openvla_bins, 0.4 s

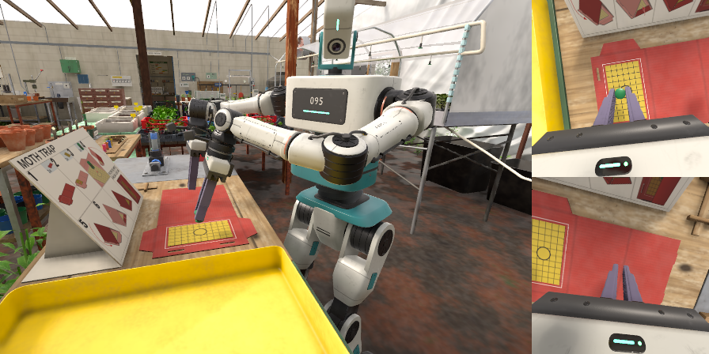R -256 28 942, -17 95 27, -35 -32 88, 12. L -179 98 739, -34 92 21, -28 -31 91, 23. Base. Camera 403, 1 -95 -32

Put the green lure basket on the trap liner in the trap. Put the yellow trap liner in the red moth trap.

103 103 196 135 127 112 0 125 139 138 127 127 128 43 128 128 128
